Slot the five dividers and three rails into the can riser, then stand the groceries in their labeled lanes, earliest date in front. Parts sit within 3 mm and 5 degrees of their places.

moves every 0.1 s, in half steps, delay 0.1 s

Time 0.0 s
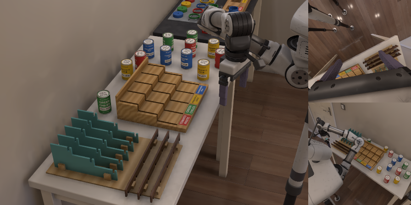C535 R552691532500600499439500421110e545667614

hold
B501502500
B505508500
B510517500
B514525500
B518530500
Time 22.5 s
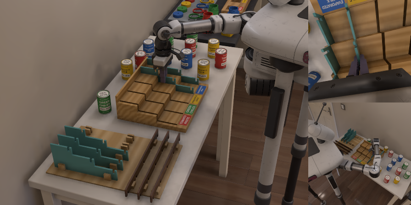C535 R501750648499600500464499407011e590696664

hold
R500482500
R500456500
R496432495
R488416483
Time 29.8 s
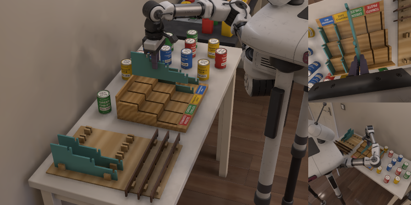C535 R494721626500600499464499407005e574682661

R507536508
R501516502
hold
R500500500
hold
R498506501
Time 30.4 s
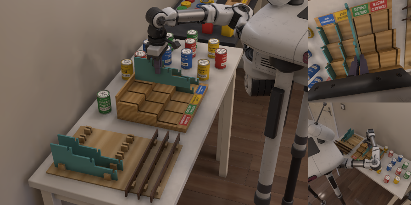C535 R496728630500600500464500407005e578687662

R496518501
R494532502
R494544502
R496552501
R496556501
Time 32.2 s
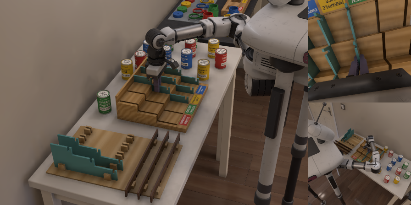C535 R495750631499600500464500407007e578697664

hold
hold
R500482500
R500454500
R496428493
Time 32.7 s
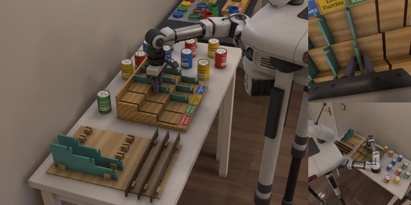C535 R495749631500600500464500407024e578697664

R487412479
R471424457
R454452433
R445478417
R440492410
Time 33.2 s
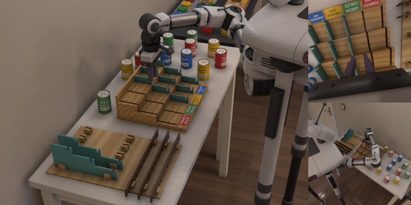C535 R488731622500600500464500407024e568686661

R440498409501498502500
R440500410
R441502412
R440502410
R440500409500498500500
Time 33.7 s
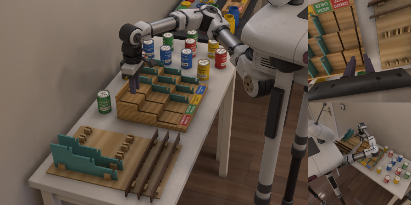C535 R474730600500600500465500406024e543683651

R440500410
R442500410
R442502410499498503500
R440504410
R440506410
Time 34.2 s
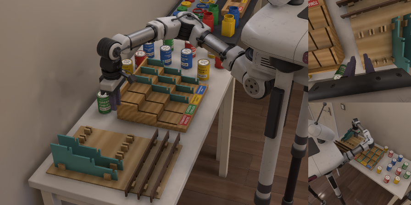C535 R455730572500600500466500406024e521682633

R440510410
R441514412500498500500
R442520416
R445530419
R457538436
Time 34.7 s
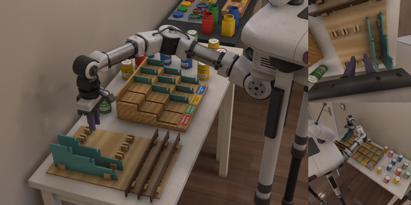C535 R441733551501600500467500406024e504684609

R475542464
R489534487
R495516497
hold
hold
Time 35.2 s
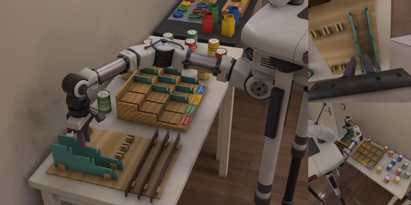C535 R433742539501600500467500406024e499689598

hold
R500520500501498502500
R502540499
R500544500
R500534500
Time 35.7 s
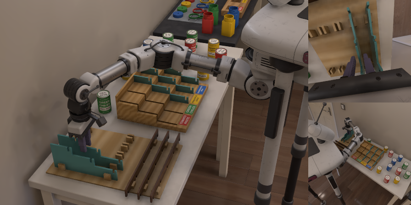C535 R433748539500600500468500405024e499691599

R500520500
hold
R500500500
hold
R500498500498500501476
R500500500
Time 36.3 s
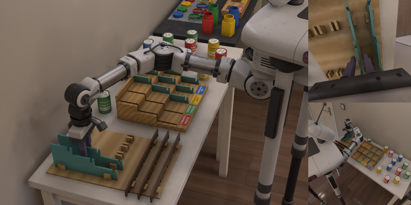C535 R433751539500600500468500405024e499693599

hold
hold
hold
hold
R500494500
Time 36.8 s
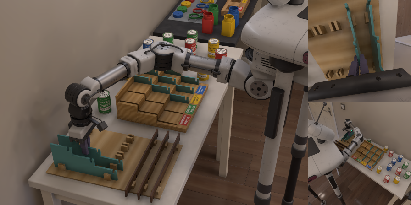C535 R433751539499600499468499405005e499693600

R500470500
R501442502
R507418508
R514406516
R525408530
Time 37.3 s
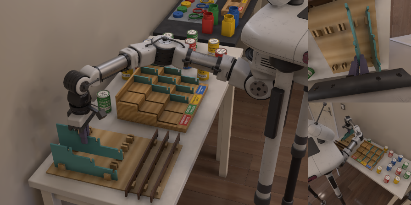C535 R434737540499600499468499405005e500688600

R533416542
R542428555502502499500
R549442564
R554456573
R558466578499502498500
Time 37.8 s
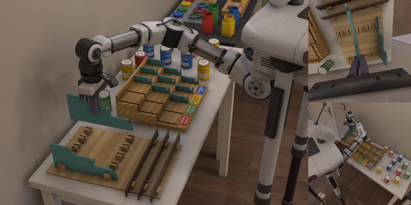C535 R445717554499600500467500405005e508677612

R558478579e557482576
R561486581
R561492581
R562498583499502498500
R562504583
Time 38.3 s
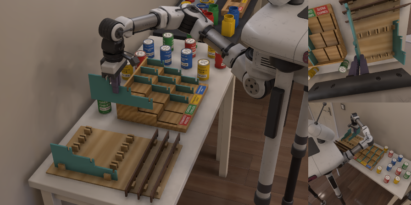C535 R461712576499600500466499406005e525673633

R562506583502502499500
R561508581502502499500
R561510581
R561516581
R558526578499502498500
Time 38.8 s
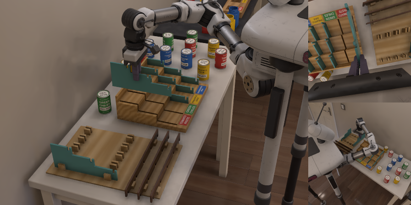C535 R478715598499600500465500406005e545676650

R553540569
R543550557
R526552533
R511544513
R501526504
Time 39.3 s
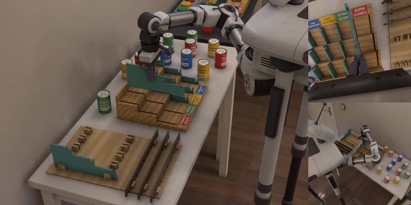C535 R489725612499600500464500407005e563685660

hold
hold
hold
R498512501
R494526502499500503500
R494540502
